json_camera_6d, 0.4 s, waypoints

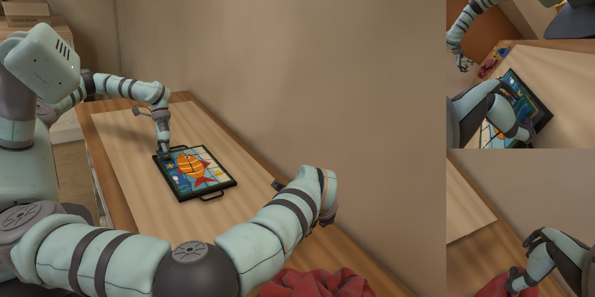R 215 187 678, -10 83 55, 81 -25 53, 29, tips 13 11 91, 13 68 91, 5 37 62. L -207 18 1010, -9 84 54, -44 -52 74, 25, tips 13 -13 91, 14 -65 92, 6 -37 53. Base. Camera 627, 10 -84 -54
{"right": {"position": [0.215, 0.187, 0.678], "rotation": [-0.578, -0.493, 0.651, 0.811, -0.253, 0.528], "gripper": 0.029, "thumb": [0.013, 0.011, 0.091], "index": [0.013, 0.068, 0.091], "middle": [0.005, 0.037, 0.062]}, "left": {"position": [-0.207, 0.018, 1.010], "rotation": [-0.895, 0.166, -0.413, -0.436, -0.519, 0.736], "gripper": 0.025, "thumb": [0.013, -0.013, 0.091], "index": [0.014, -0.065, 0.092], "middle": [0.006, -0.037, 0.053]}, "base": [0.000, 0.000, 0.000]}

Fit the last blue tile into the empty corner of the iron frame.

{"right": {"position": [0.215, 0.187, 0.678], "rotation": [-0.578, -0.493, 0.651, 0.811, -0.253, 0.528], "gripper": 0.030, "thumb": [0.013, 0.010, 0.091], "index": [0.013, 0.069, 0.091], "middle": [0.005, 0.037, 0.062]}, "left": {"position": [-0.209, 0.023, 1.013], "rotation": [-0.890, 0.128, -0.438, -0.438, -0.510, 0.740], "gripper": 0.010, "thumb": [0.013, -0.020, 0.089], "index": [0.014, -0.057, 0.090], "middle": [0.006, -0.037, 0.053]}, "base": [0.000, 0.000, 0.000]}
